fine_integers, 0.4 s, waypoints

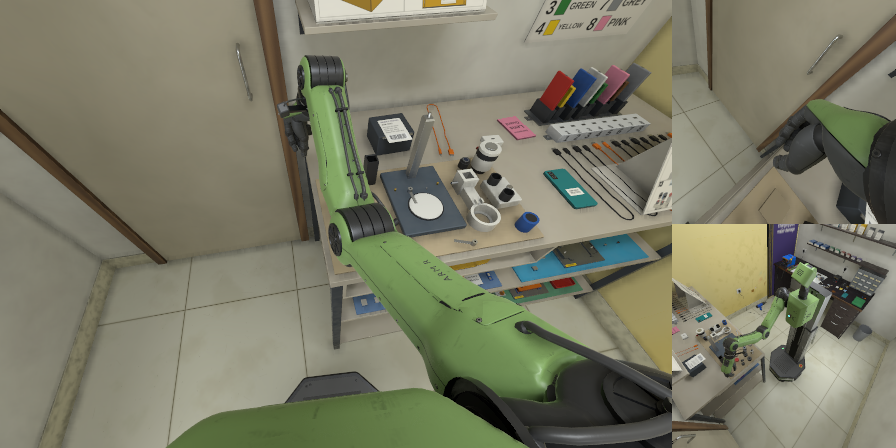R 672 23 160, -10 -2 -99, 89 45 -10, 15, tips 15 32 125, 23 62 125, 7 62 126, -10 41 66. Base. Camera 122 -8 604, 57 -6 -82, -11 -99 0
67230,2308,15987,-16061,-26057,1083,1466,1508,3209,12481,2343,6198,12536,656,6151,12561,-992,4057,6634,0,0,0

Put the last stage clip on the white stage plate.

63066,-11807,12491,-20487,-22537,1099,1950,1508,2909,12481,2343,6398,12536,656,6451,12561,-991,4056,6643,0,0,11
